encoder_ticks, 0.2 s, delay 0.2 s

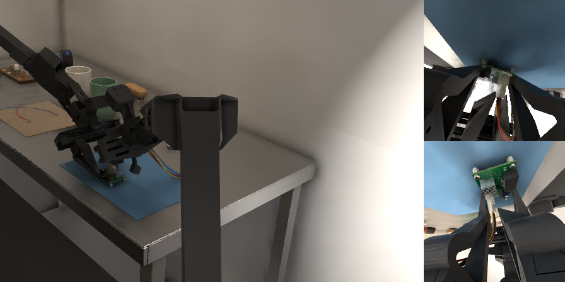R joints 56 27 87 52 32 -73, 320 71 49, 2 77 -64, -100 -1 -4, 13. L joints 44 12 118 72 36 -103, 309 72 17, -2 -76 -66, 100 -1 -1, 39. Camera -224 -704 520, 68 61 -41, 70 -71 9
2688,2353,3040,2639,2407,1221,13,2549,2182,3387,2867,2454,877,39

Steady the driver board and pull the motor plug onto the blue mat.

2688,2356,3039,2637,2406,1226,13,2549,2182,3387,2867,2454,877,34
